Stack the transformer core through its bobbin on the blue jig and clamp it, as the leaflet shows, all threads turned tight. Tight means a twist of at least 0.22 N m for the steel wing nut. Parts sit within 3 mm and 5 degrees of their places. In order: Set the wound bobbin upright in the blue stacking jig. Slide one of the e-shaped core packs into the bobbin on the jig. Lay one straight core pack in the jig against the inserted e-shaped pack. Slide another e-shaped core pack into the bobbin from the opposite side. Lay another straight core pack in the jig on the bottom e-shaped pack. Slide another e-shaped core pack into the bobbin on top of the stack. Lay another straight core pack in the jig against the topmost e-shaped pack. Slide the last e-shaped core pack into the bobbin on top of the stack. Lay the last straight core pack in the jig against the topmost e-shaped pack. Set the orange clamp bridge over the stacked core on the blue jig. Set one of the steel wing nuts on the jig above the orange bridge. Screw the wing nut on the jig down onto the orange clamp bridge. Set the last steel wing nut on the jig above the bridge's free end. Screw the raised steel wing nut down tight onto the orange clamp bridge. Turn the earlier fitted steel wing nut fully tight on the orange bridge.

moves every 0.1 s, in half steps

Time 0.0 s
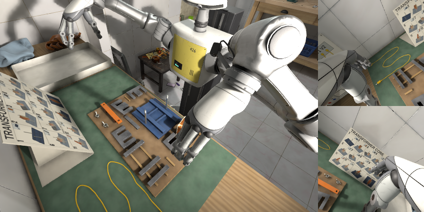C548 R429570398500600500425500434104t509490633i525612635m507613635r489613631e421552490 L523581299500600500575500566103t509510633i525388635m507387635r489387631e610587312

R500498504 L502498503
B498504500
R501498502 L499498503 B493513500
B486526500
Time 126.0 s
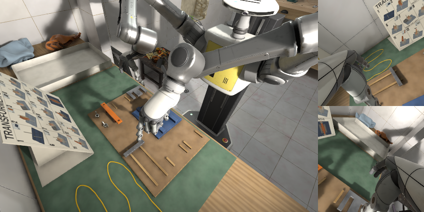C548 R465617409499600500424499565085t510501634i526602635m507602635r489544572e476535471 L496606324499600500568500573071t509508634i516389634m507453580r489457571e599524329

R507510500500462500500e500500519
R506510501500462500500e494506520
R507510503500464500500e490514525
R507512503500464500500
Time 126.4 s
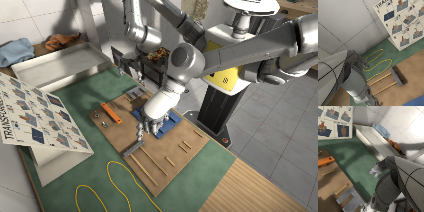C548 R466619409499600500409499542085t510501634i526602635m507602635r489544572e475536476 L497606324499600500568500573071t509508634i516389634m507453580r489457571e599524329

R506512501498462501500
R506508501498462501500
R508510502500462500500
R508510502500464500500
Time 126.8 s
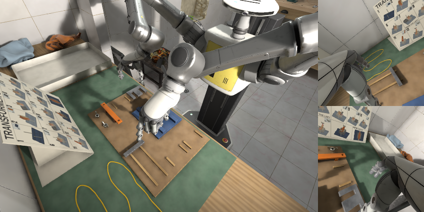C548 R467622409499600500401499516085t510501634i526602635m507602635r489544572e473538483 L496606324499600500568500573071t509508634i516389634m507453580r489457571e599524329

R506510501498464501500
R506510501498462501500
R506510501500462500500
R506510501500462500500e499510532
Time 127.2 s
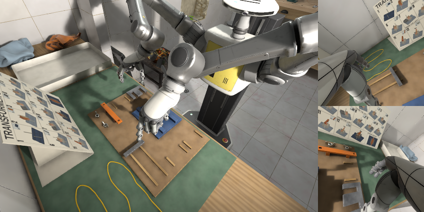C548 R468625409499600499401499488085t510501634i526602635m507602635r489544572e472541490 L496606324499600500568500573071t509508634i516389634m507453580r489457571e599524329

R508512502500464500500
R508510502498464501500
R507510500498462501500
R506510501500462500500
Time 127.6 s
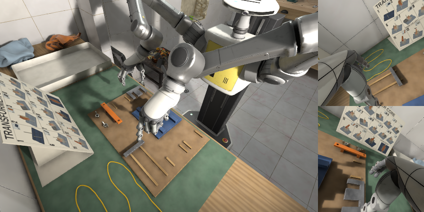C548 R469627409499600499408498461085t510501634i526602635m507602635r489544572e472544498 L496606324499600500568500573071t509508634i516389634m507453580r489457571e599524329

R506512501500464500500
R506510501498464501500
R506512501498468501500
R506512501500474500500
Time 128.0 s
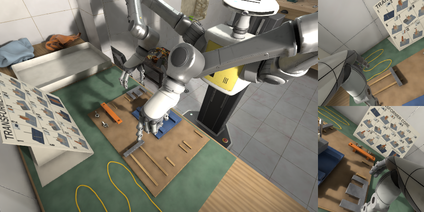C548 R470630410498600499421498439085t510501634i526602635m507602635r489544572e472548505 L496606324499600500568500573071t509508634i516389634m507453580r489457571e599524329

R506516501500480500500
R504520500500488500500
R503516501500494500500
R503508501
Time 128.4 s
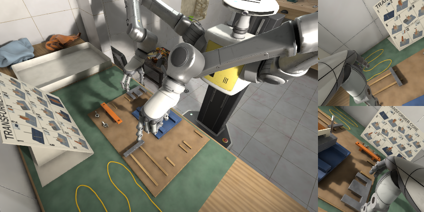C548 R470634410498600499428498431085t510501634i526602635m507602635r489544572e471551507 L496606324499600500568500573071t509508634i516389634m507453580r489457571e599524329

hold
hold
hold
R503502498t499497500i500503500m500503500
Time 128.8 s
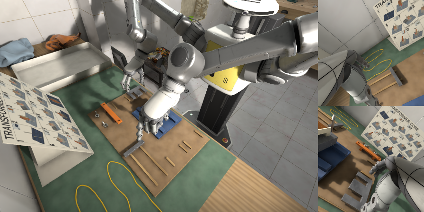C548 R470635410498600499428498431085t510501634i526602635m507602635r489544572e471551507 L496606324499600500568500573071t509508634i516389634m507453580r489457571e599524329

R503510498t499493500i500506500m500506500
R504516500499500498500t499493500i500507500m500507500e496500490
R503520501i500504500
R503522501
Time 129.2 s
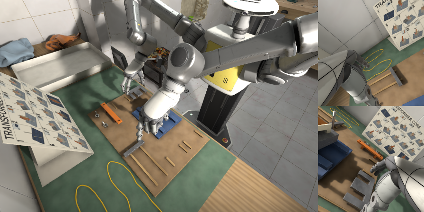C548 R470639410499600499428499431100t509493634i526610635m507609635r489544572e471551505 L496606324499600500568500573071t509508634i516389634m507453580r489457571e599524329

R503524501
R504520500
R502512499
R503504501
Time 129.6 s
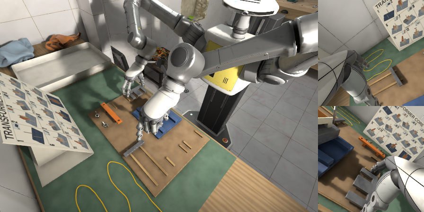C548 R470642409499600499428499431100t509493634i526610635m507609635r489544572e469553503 L496606324500600500568500573071t509508634i516389634m507453580r489457571e599524329

R503500501
hold
hold
R502500499t501504500i500496500m500496500
Rt501505500i500494500m500495500
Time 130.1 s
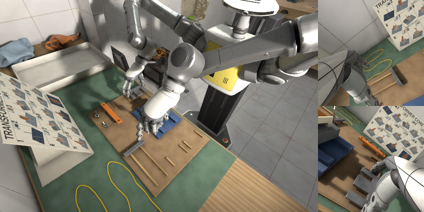C548 R470643409499600499428499431096t510495634i526607636m507607635r489544572e469553503 L496606324499600500568500573071t509508634i516389634m507453580r489457571e599524329

R503500501t501505500m500495500
Rt500499500m500495500
Rt500509501i500495501r500500499
Rt501529501i499486502m500487500r500500497
Rt503547497i498478501m500480498
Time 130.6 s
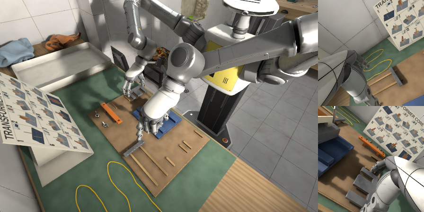C548 R470643410499600499427498431090t510497634i526604636m507604635r489544570e469553503 L496606324500600500568500573071t509508634i516389634m507453580r489457571e599524329

Rt503551495i498475501m500476498r500500497
Rt503551494i498474500m499475497r500500497
Rt503550494r500500497
Rt503550494r500500497
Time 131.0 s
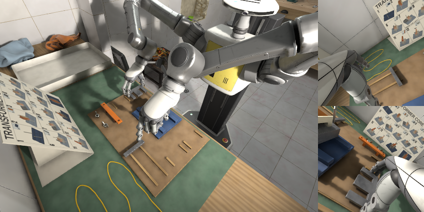C548 R470643410499600499427499431089t510498634i526603635m507604635r489544566e469553503 L496606324499600500568500573071t509508634i516389634m507453580r489457571e599524329

Rt503550494r500501497
Rt503550494r500501497
R503488501t503550494r500501497
R503478498t503550494r500501497
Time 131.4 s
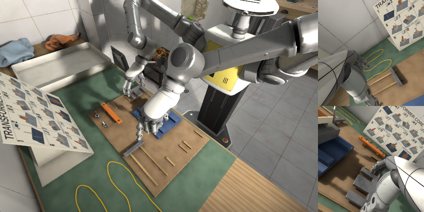C548 R470642410499600499427499431089t510498634i526603635m507604635r489545562e469553503 L496606324500600500568500573071t509508634i516389634m507453580r489457571e599524329

R508466490t503550494
R514458481t503550494r500501499
R523454464t503550494r500501499
R531456447497500499500t503550494e501468445
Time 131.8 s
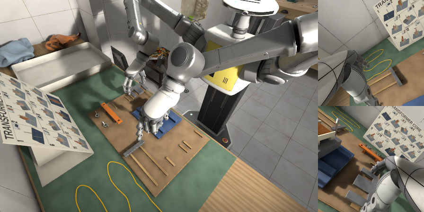C548 R473634404499600498427498431089t510498634i526603635m507604635r489546560e470550501 L496606324500600500568500573071t509508634i516389634m507453580r489457571e599524329

R537458432496500498500t503550494e501466426
R541460427t503550494e501468419
R541466427498500497500t502550494e503474418
R540472432t502550494m500475498e506478423
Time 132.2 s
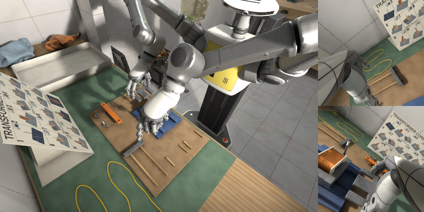C548 R481627389502600497427499431089t510498634i526603635m507604635r489546560e471543485 L496606323500600500568500573071t509508634i516389634m507453580r489457571e599524329

R536480442497500499500t502550494e504484431
R529490453497500499500t502550494e504492443
R523502469t502550494e501500457
R515510483t502550494e498504471
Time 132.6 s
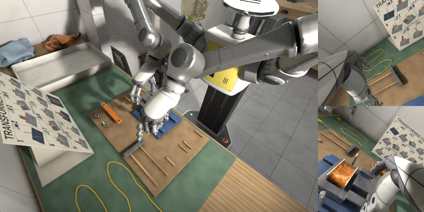C548 R486627380502600496427499432089t510498634i526603635m507604635r489546560e472540473 L496606323500600500568500573071t509508634i516389634m507453580r489457571e599524329

R508508495t502550494e497504483
Rt502550494e497504495
Rt502550494
Rt502550494
Rt502550494
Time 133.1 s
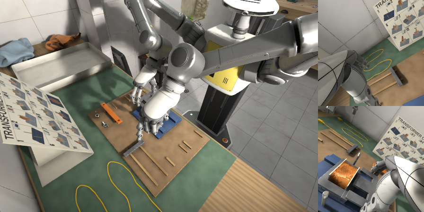C548 R487628380502600496427499431089t510498634i526603635m507604635r489546560e471540471 L496606324500600500568500573071t509508634i516389634m507453580r489457571e599524329

R502500499497498499500t502550494
R503502498t502550494
R503504498499500498500t502550494
R507506496499500498500t502550494
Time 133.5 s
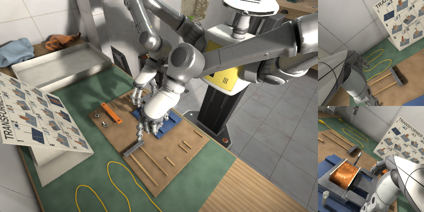C548 R487629379503600495428498431089t510498634i526603635m507604635r489546560e471541471 L496606324499600500568500573071t509508634i516389634m507453580r489457571e599524329

R509504492t502550494
R514498489t502550494
R516496488t502550494
R519496485t502550494
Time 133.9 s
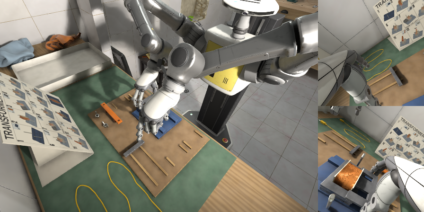C548 R489630377503600494428498431089t510498634i526603635m507604635r489546560e471541467 L496606324499600500568500573071t509508634i516389634m507453580r489457571e599524329

R520496483t502550494
R520496483t502550494
R518496484t502550494
R518496487t502550494i499474500e507496474
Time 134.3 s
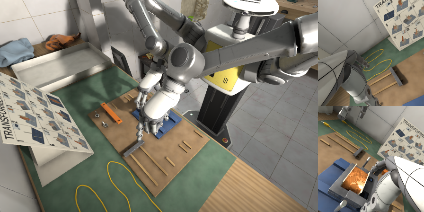C548 R493630373503600495428498431089t510498634i526603635m507604635r489546560e472541462 L496606323499600500568500573071t509508634i516389634m507453580r489457571e599524329

R516498488t502550494e507496477
R514498489t502550494e506498480
R512498490t502550494
R512498493t502550494
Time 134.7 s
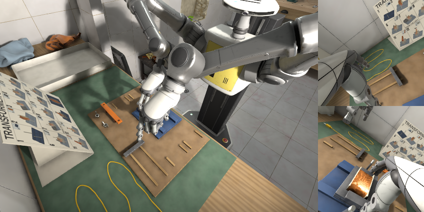C548 R495630370503600495428499431089t510498634i527603635m508604635r489546560e474540458 L496606324499600500568500573071t509508634i516389634m507453580r489457571e599524329

R508498495t503550494
R505500497t503550494
R504500500t503550494
Rt503550494
Rt503550494
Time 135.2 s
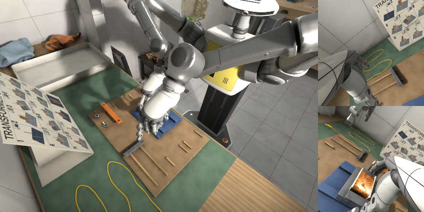C548 R496630369503600495428499431089t510498634i527603635m508604635r489546560e474540457 L496606324499600500568500573071t509508634i516389634m507453580r489457571e599524329

Rt503550494
Rt502538498i498481501m499481499
Rt500513501i499494501m499493500
Rt500499500i500501500m500500501
R503498501m500501500
Ri501501500
Rt500500501m500501499
Rt500498500i500503500m501503500
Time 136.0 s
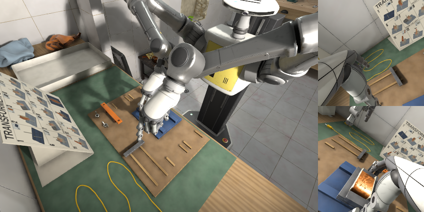C548 R496630369503600494428498431095t509495634i527606635m507606635r489546560e474540457 L497606323499600500568500573071t509508634i516389634m507453580r489457571e599524329

Rt499496500i499502501m500506500r500499503
Ri499505500r500499506
Rm499502500r500499506
Rr500499506
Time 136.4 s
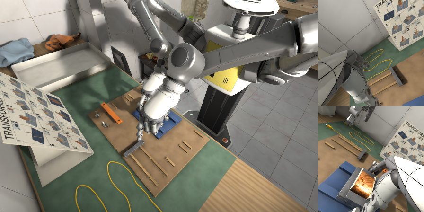C548 R496630369503600494428498431104t509491633i526611635m507611635r489545566e474540457 L497606324499600500568500573071t509508634i516389634m507453580r489457571e599524329

Rr500499505
R501498502r500499504
hold
Ri500501500
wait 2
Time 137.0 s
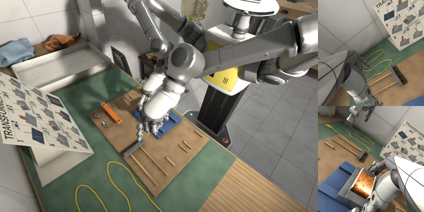C548 R496630369503600494428498431104t509491633i526610636m507611635r489544571e474540457 L496606323499600500568500573071t509508634i516389634m507453580r489457571e599524329

R495486508 L491512501t500502500i501499500
R487472513i500501500 L479528501
R472458515 L466544503
R455452514502500499500 L456554504
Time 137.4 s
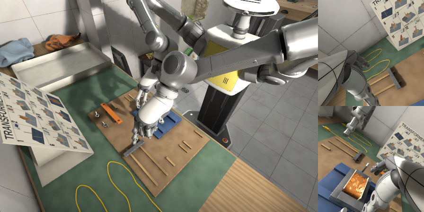C548 R492624372503600494428498431104t509491633i526611635m507611635r489544571e474539462 L491613323500600500568500573074t509510633i517388634m507453580r489457571e593527328

R432452512503500501500 L447568503499500503500i499500500e430542502
R413458512504500502500 L444574502
R404462513504500502500 L451572500
R403462514502500503500e491514541 L461562501
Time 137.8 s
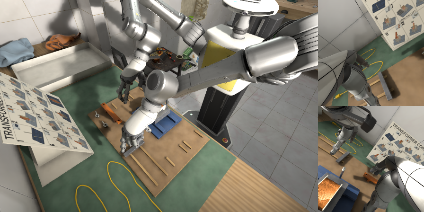C548 R473615374502600497428500431104t509491633i526611635m507611635r489544571e471541474 L480628324500600500568500573074t509510633i516388634m507453580r489457571e580536329

R404462513502500503500 L477546501499500503500
R411464513502500503500 L489532502
R424470510502500503500 L498516501
R439476508502500503500
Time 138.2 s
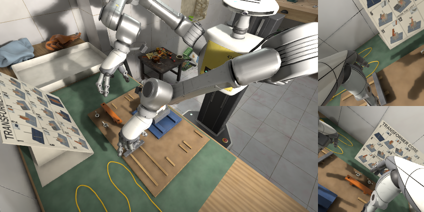C548 R455609377501600499428500430104t509491633i526611635m507611635r489544571e470543481 L477634324499600500568501573074t509510633i516388634m507453580r489457571e574542328

R454480506
R469486503501502502500
R485492502
hold
